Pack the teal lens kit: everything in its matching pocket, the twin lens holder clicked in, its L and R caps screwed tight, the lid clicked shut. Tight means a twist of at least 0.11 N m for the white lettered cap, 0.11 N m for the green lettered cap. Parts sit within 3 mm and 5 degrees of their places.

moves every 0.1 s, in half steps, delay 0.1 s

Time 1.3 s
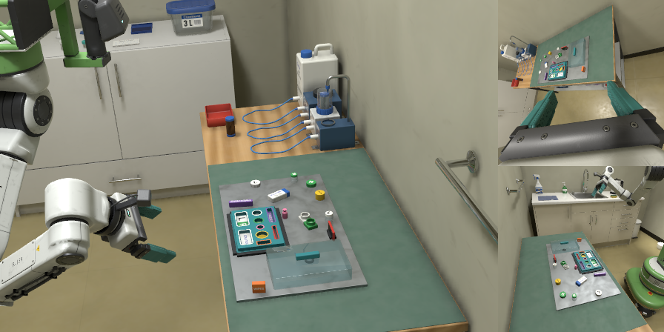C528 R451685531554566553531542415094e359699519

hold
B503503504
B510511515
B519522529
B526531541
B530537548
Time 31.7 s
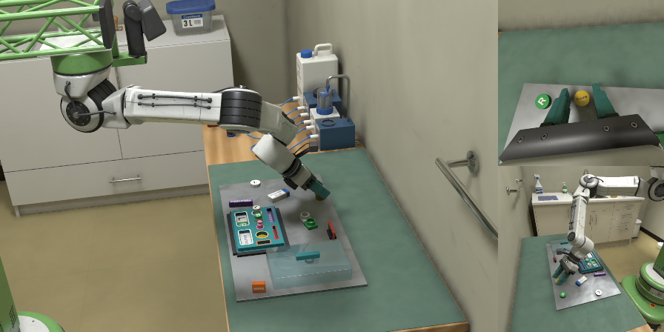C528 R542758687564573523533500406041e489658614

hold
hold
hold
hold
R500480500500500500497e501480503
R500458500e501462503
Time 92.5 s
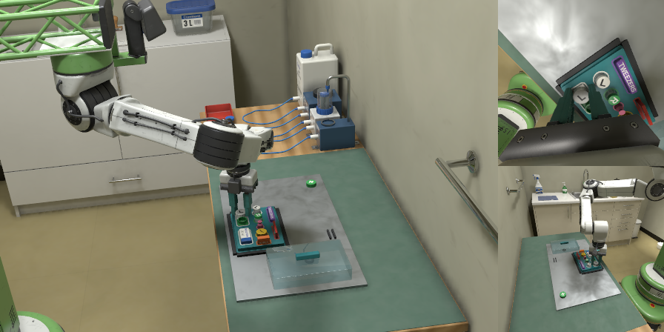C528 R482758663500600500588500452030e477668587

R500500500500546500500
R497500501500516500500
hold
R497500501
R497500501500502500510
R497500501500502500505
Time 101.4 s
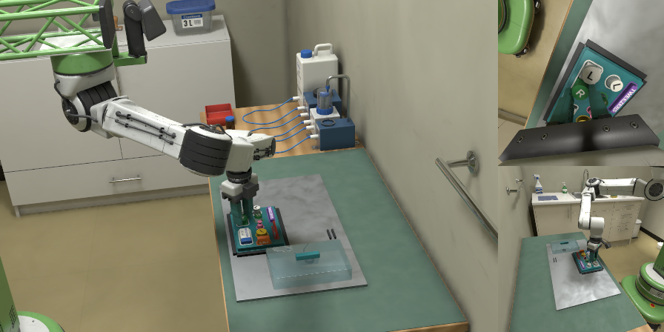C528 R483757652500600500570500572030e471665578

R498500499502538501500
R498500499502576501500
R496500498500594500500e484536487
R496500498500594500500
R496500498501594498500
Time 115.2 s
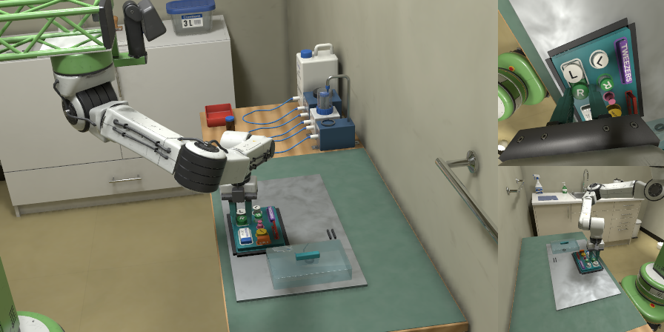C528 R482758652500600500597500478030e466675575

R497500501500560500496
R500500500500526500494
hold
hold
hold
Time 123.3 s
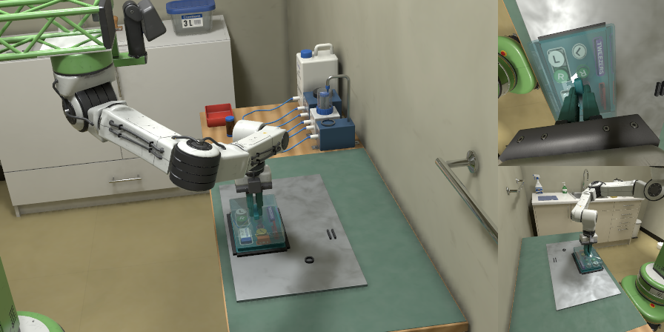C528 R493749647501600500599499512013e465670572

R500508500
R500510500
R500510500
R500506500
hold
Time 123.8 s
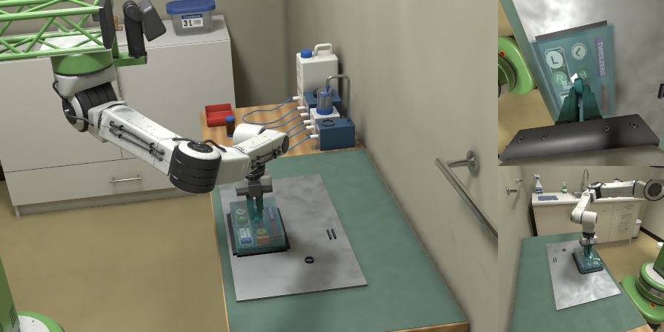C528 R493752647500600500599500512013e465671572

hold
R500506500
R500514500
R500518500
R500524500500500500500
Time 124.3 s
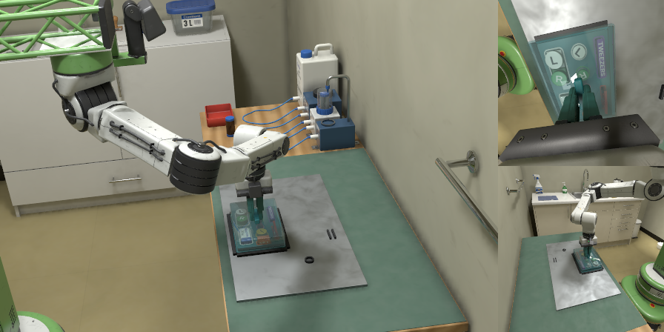C528 R493752647500600500599500512013e465671572

R498530499
R498532499
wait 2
R498522499
R498514499
R498502499
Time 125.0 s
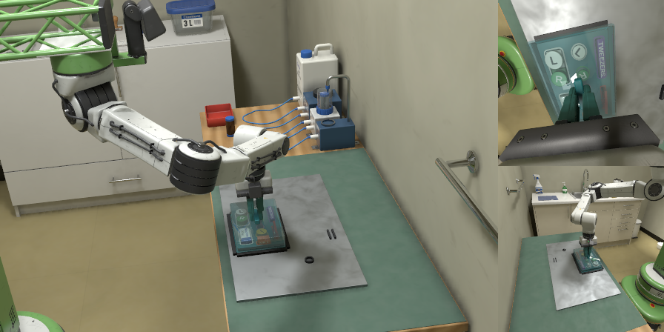C528 R493753647500600500599500512013e465671573

R498494499
R500492500
R500492500
hold
hold
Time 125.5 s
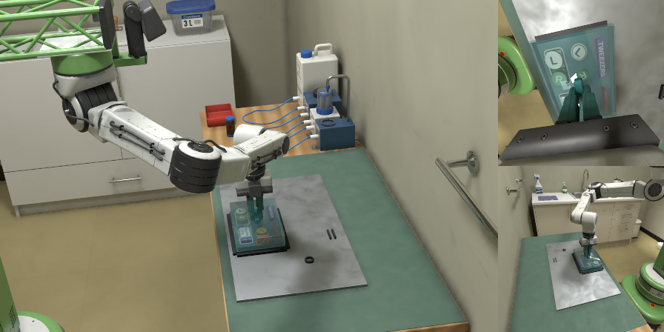C528 R493752647500600500599500512013e465671572

R500500500
R500504500500500500513
R500504500
hold
hold
hold
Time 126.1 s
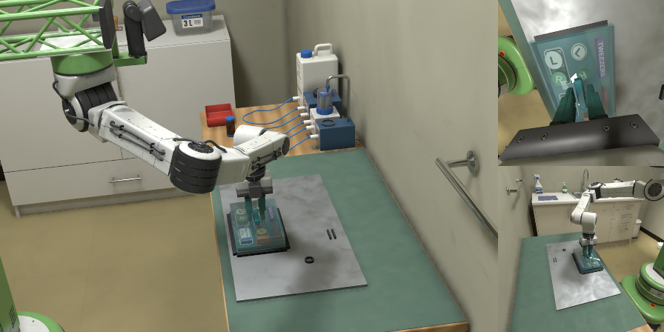C528 R493753647500600500599500512026e465671572

hold
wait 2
R498482499
R497464501502504501500
R489460503513518500500
R480464508525536500500e446520451
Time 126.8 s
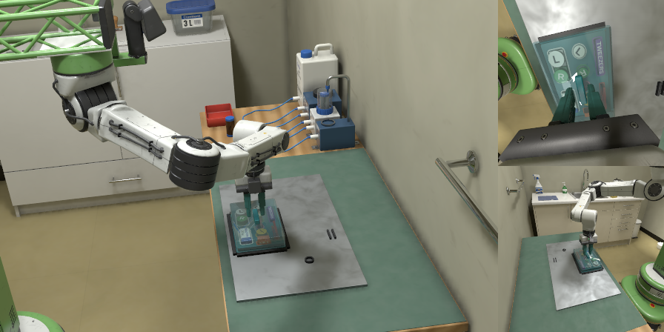C528 R492747647500600504600500506026e463669570

R482458509534546500500
R491448509536550496500
R496444507536550492500
R499446506532546490500
R498456504525536491500
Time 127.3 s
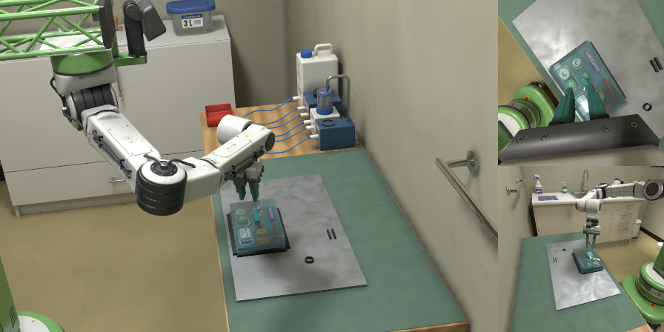C528 R489734649513594532593499464026e445675557

R497470501517526493500
R498484499509514496500
hold
hold
hold
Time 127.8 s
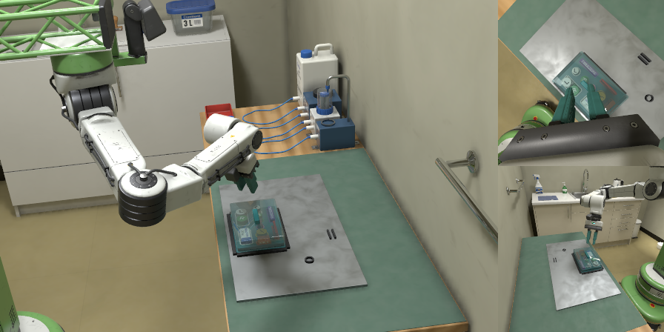C528 R489730649520591537588500452026e439677554

hold
hold
hold
hold
hold
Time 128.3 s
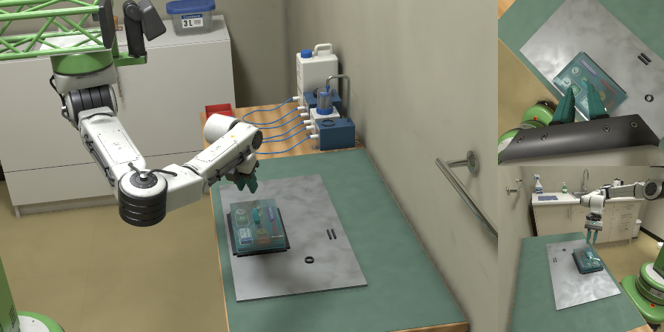C528 R489730649520591537588500453026e439677554

hold
hold
hold
hold
hold
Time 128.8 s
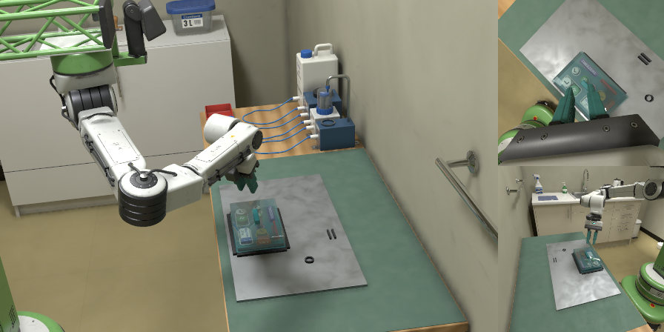C528 R489730649520591537588500453026e439677554

done
